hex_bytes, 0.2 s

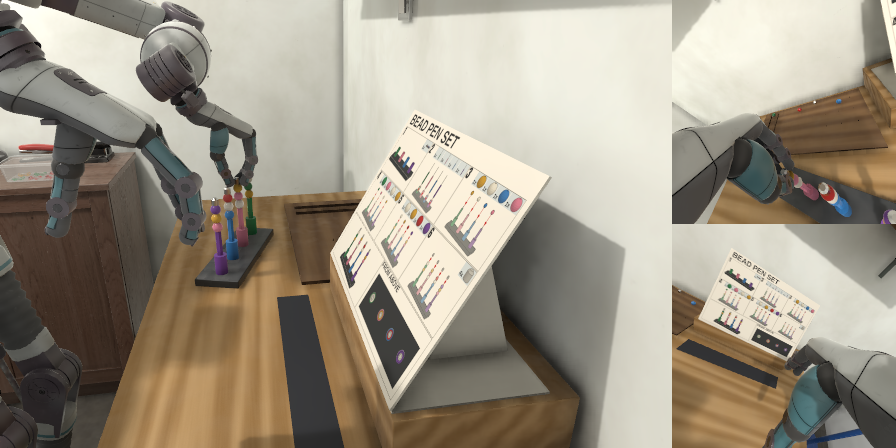R -226 193 499, 0 100 0, 100 0 -1, 119, tips 21 -14 152, 30 130 154, 6 130 155. L -219 305 1052, 0 100 0, -78 0 -62, 7, tips 22 -44 153, 34 -71 155, 9 -71 155. Base. Camera 482, 0 37 93, 100 1 0

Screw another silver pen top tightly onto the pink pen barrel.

8008008008008008000008008008008008008008008008007FB7F68018017FFA94FFF8018058017FB82C80280082F802800800800
